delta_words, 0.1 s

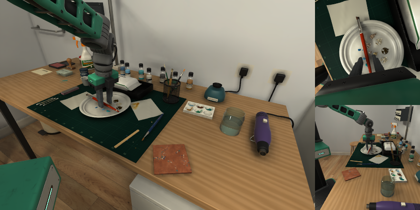R -224 369 598, -14 99 9, 60 1 80, 34. Camera 405, 1 53 85, 100 -2 0

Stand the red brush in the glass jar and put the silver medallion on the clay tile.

R left 1 down 6 away 1 tipaway 0
